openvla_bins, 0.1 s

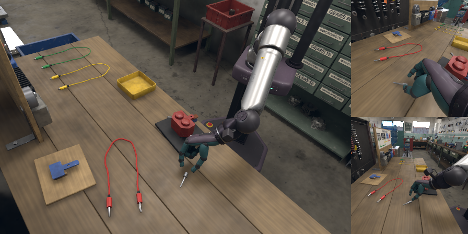R 42 159 827, -32 92 24, -88 -38 28, 13, tips 15 27 124, 15 68 126, 7 43 73, -10 41 66, -22 39 59. Base. Camera 741, 9 -70 -71

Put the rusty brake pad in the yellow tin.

128 128 128 128 128 128 36 128 128 128 128 128 128 128 128 128 128 128 128 128 128 128 128 128 128
